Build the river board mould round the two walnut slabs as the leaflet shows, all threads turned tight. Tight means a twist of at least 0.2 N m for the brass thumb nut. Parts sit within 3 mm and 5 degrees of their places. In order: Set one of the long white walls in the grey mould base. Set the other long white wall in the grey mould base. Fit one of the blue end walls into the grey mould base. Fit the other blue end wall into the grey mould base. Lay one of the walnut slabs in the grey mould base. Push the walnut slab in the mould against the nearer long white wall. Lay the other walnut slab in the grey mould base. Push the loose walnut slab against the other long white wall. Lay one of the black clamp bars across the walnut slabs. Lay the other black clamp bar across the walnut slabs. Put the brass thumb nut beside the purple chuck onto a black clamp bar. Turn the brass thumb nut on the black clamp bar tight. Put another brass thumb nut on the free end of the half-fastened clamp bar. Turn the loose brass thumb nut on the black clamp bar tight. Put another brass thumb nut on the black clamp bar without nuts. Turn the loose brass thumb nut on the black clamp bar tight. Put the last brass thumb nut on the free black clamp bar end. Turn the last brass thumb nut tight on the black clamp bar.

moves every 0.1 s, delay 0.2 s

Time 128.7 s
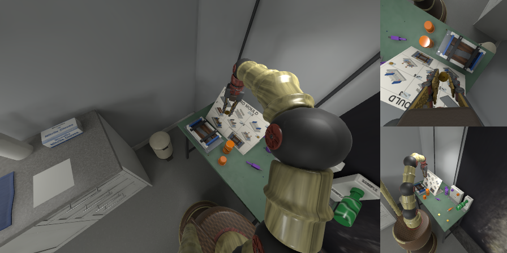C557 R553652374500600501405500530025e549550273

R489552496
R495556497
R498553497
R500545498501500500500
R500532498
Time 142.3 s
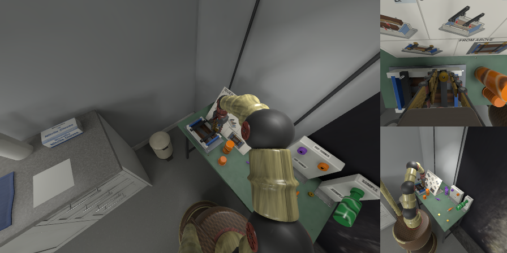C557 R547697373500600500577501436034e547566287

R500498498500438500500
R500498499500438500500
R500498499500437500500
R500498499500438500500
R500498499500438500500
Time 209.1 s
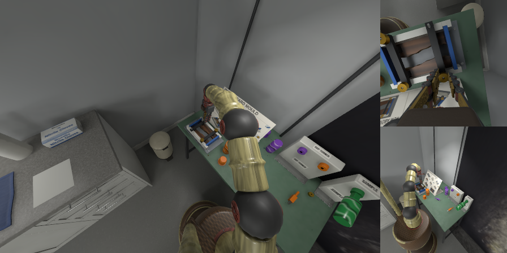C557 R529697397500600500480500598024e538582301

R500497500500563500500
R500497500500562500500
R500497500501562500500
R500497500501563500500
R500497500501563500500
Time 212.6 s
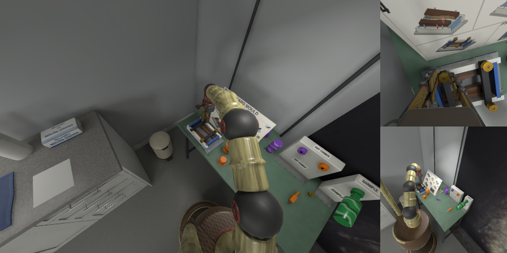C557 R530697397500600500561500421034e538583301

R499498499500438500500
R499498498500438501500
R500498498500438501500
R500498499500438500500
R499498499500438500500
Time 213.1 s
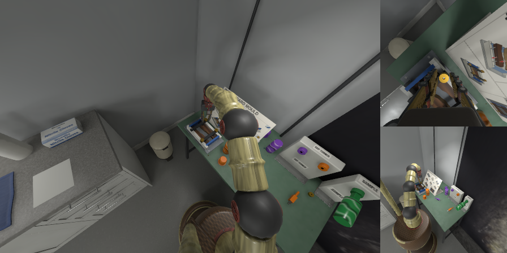C557 R529697397500600500598500520034e538583301

R499498498500438500500
R500498497500438500500
R500498497500438500500
R499498498500438501500
R499498498500438501500
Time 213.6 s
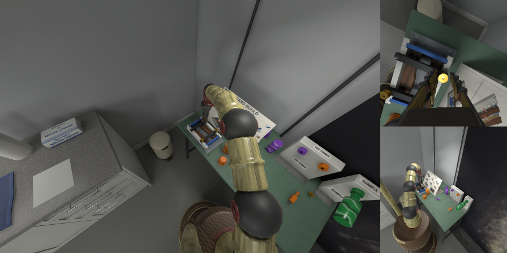C557 R529697397500600500524500597034e538583301

R500498497501438500500
R501497497501438500500
R501497498500438500500
R501498498500438500500
R500499498500442500465
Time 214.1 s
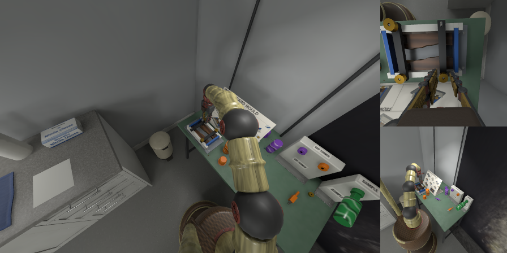C557 R529697397500600501423500564034e538582301

R500497498500463500500
R500497498500485500500
hold
hold
hold
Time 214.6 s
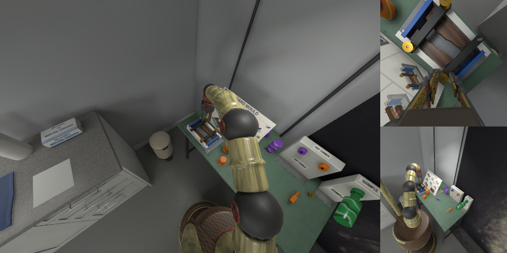C557 R529697396500600500401500513026e538582300

hold
hold
hold
hold
R499498499500525500500
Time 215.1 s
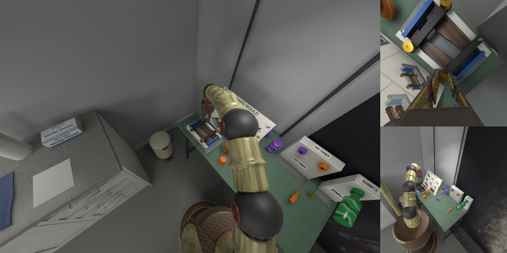C557 R529697396500600500401500513024e538582300

R499498499500550500500
R499498499501562500500
R499498500501562500500
R499498500500562500500
R500498500500562500500
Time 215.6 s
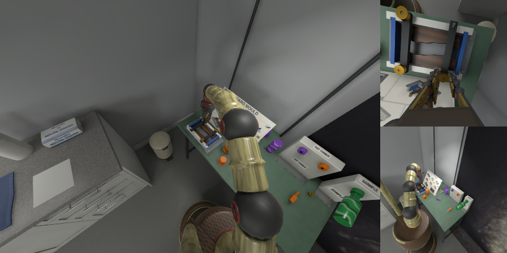C557 R529697396500600500440500580024e537582301

R500498500500563500500
R500498500501563500500
R500498500501562500500
R500498500500562500500
R500498500500562500500
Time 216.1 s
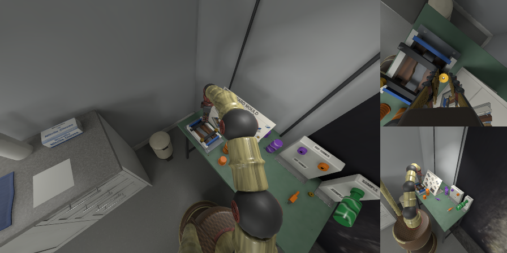C557 R529697397500600500546500589024e538583301

R500498499501562500500
R501497499501562500500
R501497499501563500500
R501497499500563500500
R500497499500562500500
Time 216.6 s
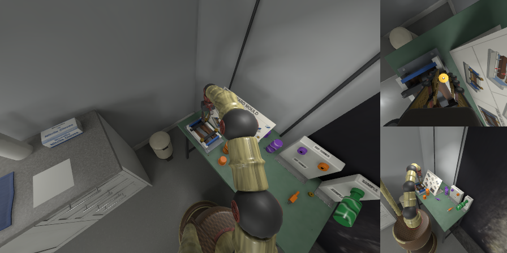C557 R529697397500600500600500497024e538583301

R500497498500562499500
R500497498501562499500
R500497498501562499500
R500497498500562500500
R500497498500562500500
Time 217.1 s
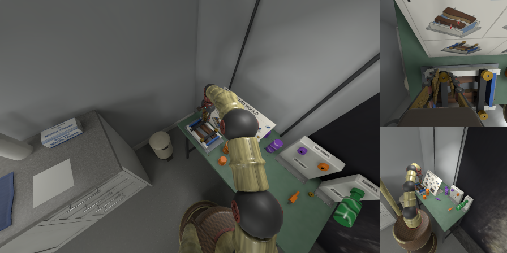C557 R530697397500600500541500409024e538582301

R500497498500562500500
R499497498500562500500
R499497498500562500500
R499497498500562499500
R499497499500558499510
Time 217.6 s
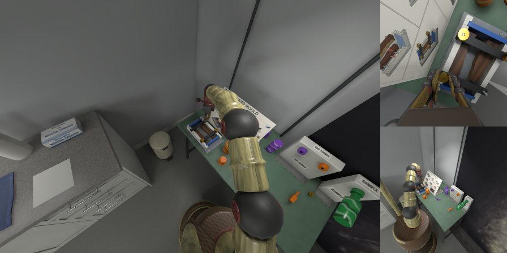C557 R529697396499600500427500431024e538582300

R499497499500538500500
R500497499501515500500
hold
hold
R500497498
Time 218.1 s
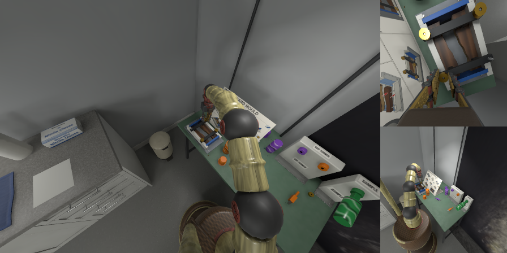C557 R529697396500600500405500470027e538582300

R500498497500496500500
R500498498500478500500
R501498499500458500500
R501499499500448500500
R501499498500446500500
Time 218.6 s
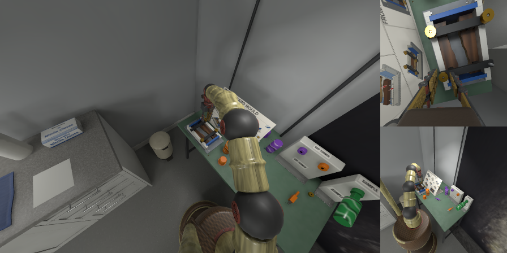C557 R529697396500600501418500442035e538582300

R500498498500445500500
R500497499500445500500
R500497499500446500500
R501498499500446500500
R501498499500445501500
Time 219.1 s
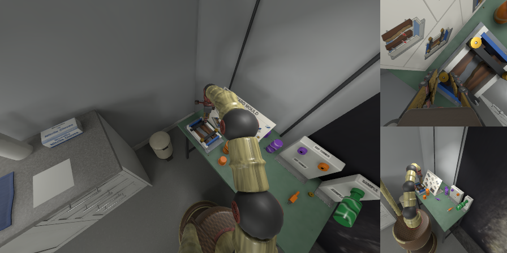C557 R529697397500600501503501400035e538582301

R500498499500445501500
R500498499500446500500
R500498499500446500500
R499498499500445500500
R499498499500445500500
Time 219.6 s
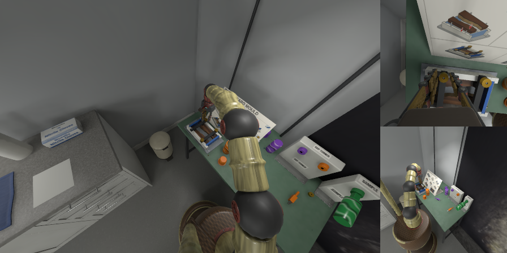C557 R530697397500600500585501447035e538583301

R499498498500446500500
R500498498500450500465
R500498498500467500500
hold
hold
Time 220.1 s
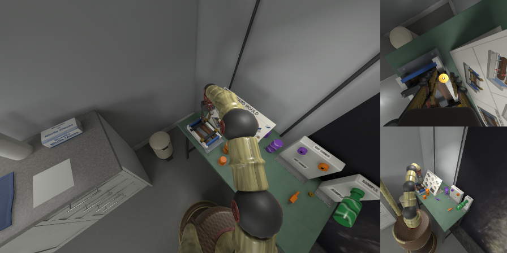C557 R529697397500600500595500532034e538583301

hold
hold
hold
hold
hold
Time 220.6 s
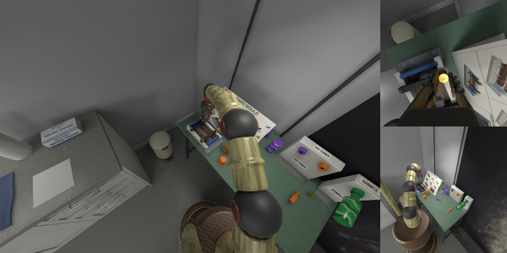C557 R529697397500600500595500532025e538583301

hold
R500497498500523500500
R501497498500546500500
R501497498500557500500
R501497498500558500500
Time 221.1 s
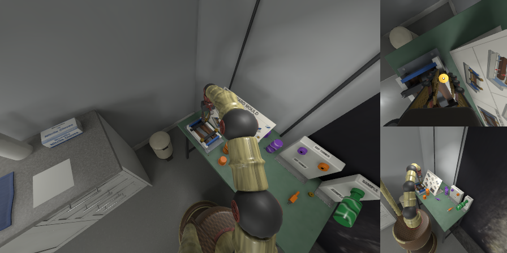C557 R529697397500600500600500501025e538583301

R500497498500559499500
R500497498500558499500
R500497497500558499500
R500497497500558500500
R499497498500558500500
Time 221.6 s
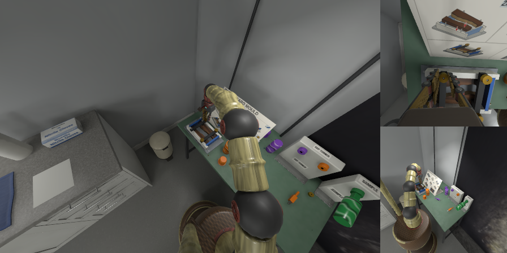C557 R530697397500600500550500414025e538582301

R499497498500559500500
R500497499500560499500
R500496498501560500500
R501496498501559500500
R500496498500555500500
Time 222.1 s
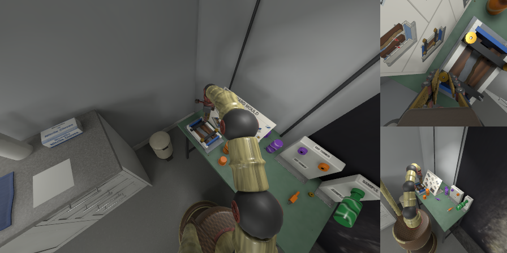C557 R530697396500600501442501419025e538582300

R500496498499536500500
R500496498500515499500
hold
hold
hold
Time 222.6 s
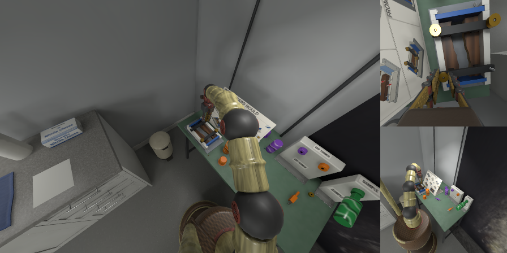C557 R529697396500600500414500450024e538582300

hold
R500496498500501500514
hold
hold
hold
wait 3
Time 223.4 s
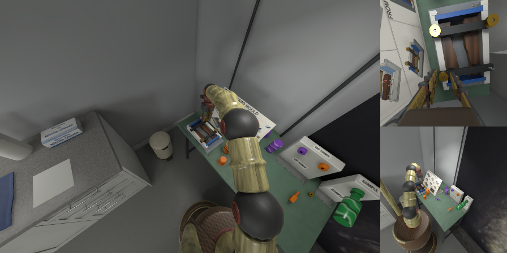C557 R529696396500600501413500450038e538582300

hold
hold
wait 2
R501487498
R501475498500500500496
R504461495
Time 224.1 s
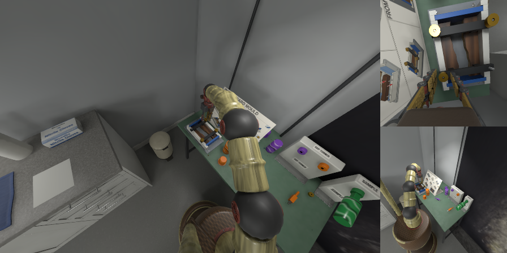C557 R529697396500600500413500450038e538581300

R507458490
R513459483
R519467476499499500500
R527478468
R534486462498499499500
